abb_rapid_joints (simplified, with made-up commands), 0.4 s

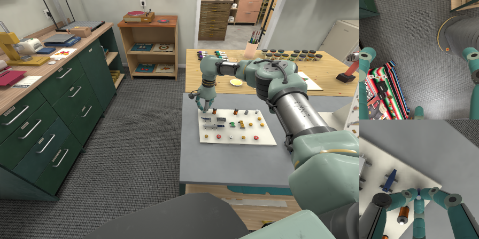R joints 91 32 -113 51 131 -87 60, 636 -335 35, 0 0 -100, 95 -31 0, 5, tips 0 -11 146, 9 5 146, -8 5 146. L joints 4 135 5 100 -79 109 -115, 336 444 397, 0 0 -100, 0 -100 0, 142, tips 0 82 147, 71 -41 147, -71 -41 147. Torso joints 407. Base. Head -18 45. Camera 103 -25 565, 67 -22 -71, -31 -95 0
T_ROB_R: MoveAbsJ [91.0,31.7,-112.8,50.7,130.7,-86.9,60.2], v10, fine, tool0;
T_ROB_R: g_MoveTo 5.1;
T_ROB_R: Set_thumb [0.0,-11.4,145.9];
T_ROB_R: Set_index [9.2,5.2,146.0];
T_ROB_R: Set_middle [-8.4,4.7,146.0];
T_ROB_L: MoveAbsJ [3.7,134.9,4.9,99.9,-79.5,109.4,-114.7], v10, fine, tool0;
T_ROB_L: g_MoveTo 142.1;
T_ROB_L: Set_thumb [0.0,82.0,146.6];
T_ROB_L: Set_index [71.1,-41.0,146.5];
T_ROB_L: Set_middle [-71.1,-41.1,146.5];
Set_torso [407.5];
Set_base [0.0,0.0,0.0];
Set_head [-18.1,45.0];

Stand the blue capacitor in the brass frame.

T_ROB_R: MoveAbsJ [93.5,33.0,-112.8,53.2,131.6,-89.2,62.1], v30, fine, tool0;
T_ROB_R: g_MoveTo 0.0;
T_ROB_R: Set_thumb [0.0,-3.9,142.2];
T_ROB_R: Set_index [-0.9,-0.3,140.4];
T_ROB_R: Set_middle [1.6,-0.5,139.8];
T_ROB_L: MoveAbsJ [3.8,134.9,4.8,100.0,-79.5,109.4,-114.7], v10, fine, tool0;
Set_base [0.1,0.1,0.0];
Set_head [-18.0,45.0];
